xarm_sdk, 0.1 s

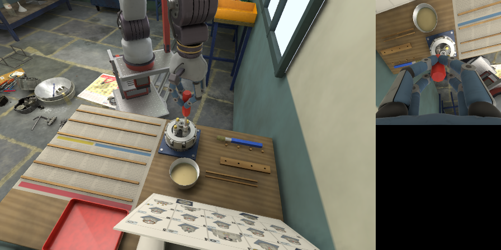R 866 11 260, 0 1 -100, -75 -66 -1, 0, tips 19 -8 146, 18 7 146, -18 8 146, -18 -8 145. Camera 1223 -175 626, -56 31 -77, 43 90 5
arm.set_servo_cartesian([866.0, 11.1, 259.8, -179.6, 0.1, -48.7])
arm.set_gripper_position(0)
arm.move_thumb(18.5, -8.0, 145.9)
arm.move_index(18.4, 7.4, 145.5)
arm.move_middle(-18.4, 8.0, 145.8)
arm.move_ring(-18.4, -7.5, 145.4)

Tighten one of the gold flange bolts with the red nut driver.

arm.set_servo_cartesian([866.0, 11.1, 258.8, -179.6, 0.0, -74.9])
arm.set_gripper_position(7)
arm.move_thumb(18.1, -8.5, 146.4)
arm.move_index(18.4, 7.7, 145.5)
arm.move_middle(-18.4, 8.3, 146.0)
arm.move_ring(-18.4, -7.8, 145.3)
